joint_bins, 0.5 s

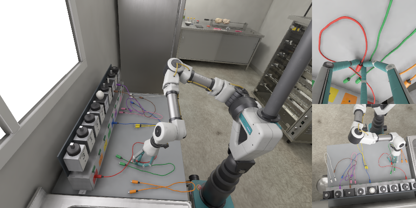R joints 113 15 -115 120 73 -72 25, 566 56 13, 37 -3 -93, 13 99 2, 8, tips 0 -20 200, 4 1 199, -6 3 200. Torso joints 274. Base. Camera 533 520 781, -4 -79 -61, -100 -2 9

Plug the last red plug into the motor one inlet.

128 128 128 128 128 128 128 3 128 135 126 121 124 125 135 124 125 128 128 128 128
